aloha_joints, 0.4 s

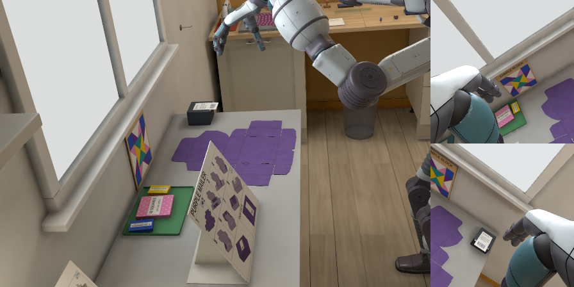R joints 87 55 -54 105 -118 88 -139, 728 -301 1278, 0 0 -100, 100 0 0, 119, tips 21 -14 152, 30 130 154, 6 130 155. L joints 88 39 -41 94 53 -102 34, 779 251 1363, 0 0 -100, -100 0 0, 119, tips 22 14 152, 30 -130 154, 6 -130 154. Torso joints 549. Base. Camera 599 1948 1941, 16 -86 -48, -99 -12 -11
[1.543, 0.677, -0.718, 1.633, 0.931, -1.775, 0.599, 1.00, 0.022, 0.014, 0.152, 0.030, -0.130, 0.154, 0.006, -0.130, 0.154, 1.519, 0.965, -0.938, 1.830, -2.057, 1.543, -2.430, 1.00, 0.021, -0.014, 0.152, 0.030, 0.130, 0.154, 0.006, 0.130, 0.155, 0.549, 0.000, 0.000, 0.000]

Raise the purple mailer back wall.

[1.546, 0.673, -0.720, 1.631, 0.928, -1.776, 0.600, 1.00, 0.022, 0.014, 0.152, 0.030, -0.130, 0.154, 0.006, -0.130, 0.154, 1.518, 0.967, -0.937, 1.827, -2.055, 1.540, -2.433, 1.00, 0.021, -0.014, 0.152, 0.030, 0.130, 0.154, 0.006, 0.130, 0.155, 0.549, -0.008, 0.030, -0.013]
